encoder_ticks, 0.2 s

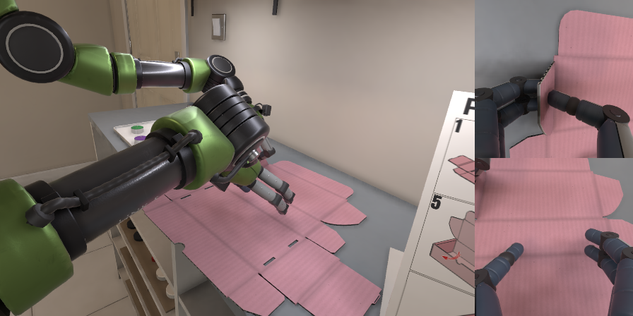R joints -16 -1 98 34 -60 73, 582 -48 37, 67 0 -75, 12 -99 11, 78, tips 0 -48 145, 12 47 147, -12 47 146. L joints -2 29 58 53 -73 80, 694 90 16, 26 -19 -95, 4 -98 20, 0, tips 0 1 125, 12 -15 129, -12 -12 129. Torso joints 712. Base. Camera 269 -358 313, 56 71 -42, 80 -60 5
1865,2036,3163,2440,1371,2884,78,0,-48,145,12,47,147,-12,47,146,2024,2374,2705,2648,1215,2962,0,0,1,125,12,-15,129,-12,-12,129,712,0,0,2048

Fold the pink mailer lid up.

1812,1877,3271,2418,1530,2852,79,0,-48,145,12,48,147,-12,47,146,2007,2371,2705,2652,1198,2946,0,0,-11,116,12,-4,123,-12,-1,123,712,0,0,2048
